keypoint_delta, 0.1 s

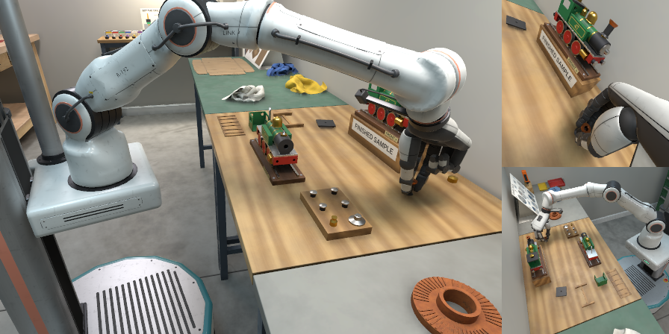R 364 377 614, 0 100 0, 74 0 68, 8, tips 22 52 177, 33 80 178, 9 81 178, -14 57 90, -30 56 80. Base. Camera 1260, 0 48 88, 100 -1 0

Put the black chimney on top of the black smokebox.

R477478507506501504492501497t500506498i499497499m499495498r500500496l501501497 B500500500
